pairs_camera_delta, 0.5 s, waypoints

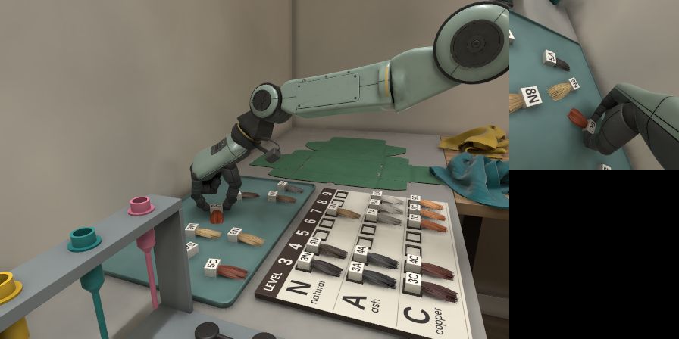R -86 77 792, 0 81 58, -99 6 -9, 14, tips 19 33 148, 20 80 150, 8 52 89, -14 49 80. Base. Camera 1149, -3 -95 -32

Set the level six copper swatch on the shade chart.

position x=+0 y=+0 z=+0 grip=-14 thumb thumb_x=+2 thumb_y=+15 thumb_z=-4 index index_x=+2 index_y=-16 index_z=-4 middle middle_x=+0 middle_y=+0 middle_z=-4 ring ring_x=+0 ring_y=+0 ring_z=-4
